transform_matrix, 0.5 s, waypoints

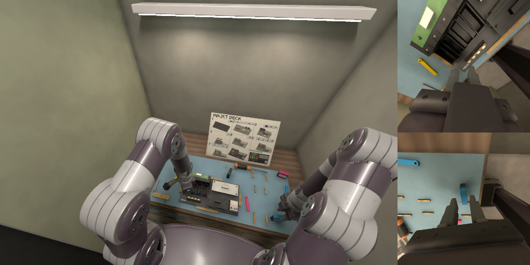R 305 -325 98, 0 0 -100, -99 -16 0, 30. L 333 134 93, 0 -1 -100, -90 -45 0, 23. Base. Camera 23 14 838, 70 13 -70, 18 -98 0
right matrix: 0.160 -0.987 -0.002 0.305 -0.987 -0.160 0.001 -0.325 -0.002 0.002 -1.000 0.098; gripper: 0.030
left matrix: 0.445 -0.895 0.000 0.333 -0.895 -0.445 -0.006 0.134 0.005 0.003 -1.000 0.093; gripper: 0.023
base: 0.000 0.000 0.000

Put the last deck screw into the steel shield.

right matrix: 0.160 -0.987 -0.002 0.305 -0.987 -0.160 0.002 -0.325 -0.002 0.001 -1.000 0.098
left matrix: 0.889 -0.458 -0.003 0.303 -0.458 -0.889 0.003 0.201 -0.004 -0.001 -1.000 0.090
